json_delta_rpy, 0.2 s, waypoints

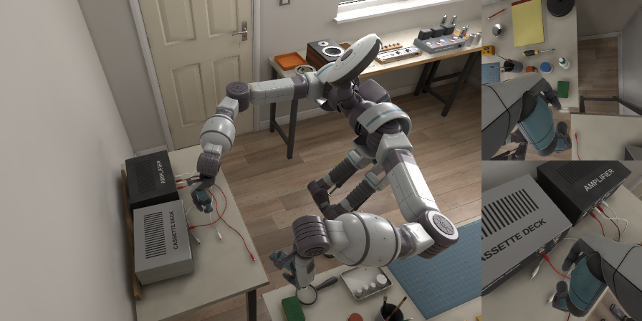R 860 137 134, -3 54 -84, 34 -78 -52, 13, tips 24 35 133, 26 81 135, 9 54 93. L 708 576 331, 34 -61 -72, 41 -59 70, 16, tips 24 -33 133, 25 -84 135, 8 -54 93. Base. Camera 944 1005 1277, -20 -68 -70, -95 32 -4

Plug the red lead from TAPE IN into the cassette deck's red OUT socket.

{"right": {"position": {"x": -20.7, "y": 27.6, "z": -0.2}, "rotation": {"roll": -3.4, "pitch": -2.7, "yaw": 8.9}, "thumb": {"thumb_x": -0.5, "thumb_y": -0.7, "thumb_z": 0.8}, "index": {"index_x": 0.3, "index_y": 0.5, "index_z": 0.3}, "middle": {"middle_x": 0.0, "middle_y": 0.2, "middle_z": 0.0}}, "left": {"position": {"x": 0.2, "y": 0.3, "z": 0.2}, "thumb": {"thumb_x": 0.1, "thumb_y": -0.1, "thumb_z": 0.0}, "index": {"index_x": -0.1, "index_y": -0.5, "index_z": -0.1}, "middle": {"middle_x": 0.0, "middle_y": -0.2, "middle_z": -0.4}}, "base": {"forward": 0.1, "left": 0.0, "turn_left": 0.0}}
